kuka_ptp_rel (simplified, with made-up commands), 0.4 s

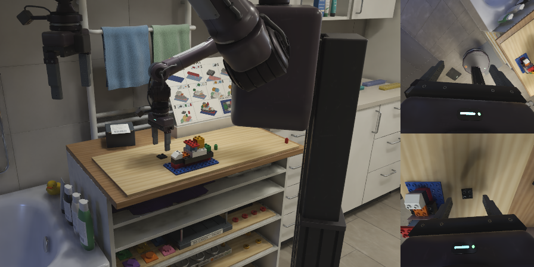R joints 76 62 -101 91 -67 -7 66, 456 -359 67, 0 -1 -100, 78 -62 0, 73. L joints 150 32 -135 103 -75 45 147, 470 208 424, 0 0 -100, 0 -100 0, 110. Torso joints 847. Base. Camera 29 937 618, 19 -92 -35, -98 -21 1

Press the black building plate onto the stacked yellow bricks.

R: PTP_REL {A1 -3.04, A2 -1.87, A3 -0.68, A4 -3.26, A5 3.50, A6 -0.39, A7 -1.52}
R: GRIP(45.8)
